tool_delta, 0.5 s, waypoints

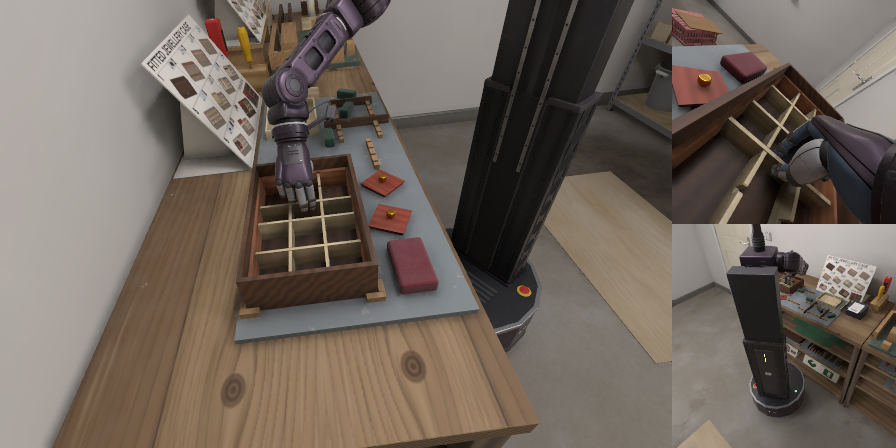R -84 407 502, 0 100 0, 11 0 -99, 2, tips 12 32 105, 20 46 106, 6 46 106, -8 35 52, -18 34 47. Base. Camera 1319, -5 68 73, 100 7 0

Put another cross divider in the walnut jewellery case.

R500500501500500500515t500494500i499508500m500508500r500500502l500499500 B500500500
